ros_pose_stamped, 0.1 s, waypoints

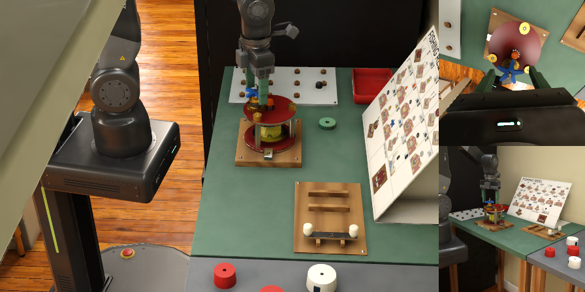R 394 62 151, 0 0 -100, 56 -83 0, 73. Base. Camera 729 -1367 1041, -24 78 -58, 96 26 -4
pose: {position: {x: 0.3945, y: 0.0623, z: 0.1511}, orientation: {x: 0.956, y: 0.293, z: -0.001, w: 0.001}}
gripper: {position: 0.0729}
base: {forward: 0.0000, left: 0.0000, turn_left: 0.000}

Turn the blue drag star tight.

pose: {position: {x: 0.3956, y: 0.0638, z: 0.1513}, orientation: {x: 0.852, y: 0.524, z: -0.001, w: 0.001}}
base: {forward: 0.0005, left: -0.0002, turn_left: 0.000}
